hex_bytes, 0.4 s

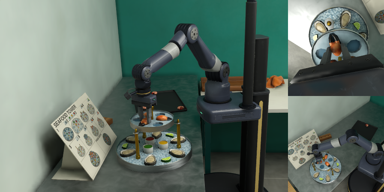R -31 564 1350, 0 100 0, -79 0 61, 33. Base. Camera 761, -2 32 95, 100 7 0

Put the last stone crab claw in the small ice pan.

7F58078267F9816800970800800800
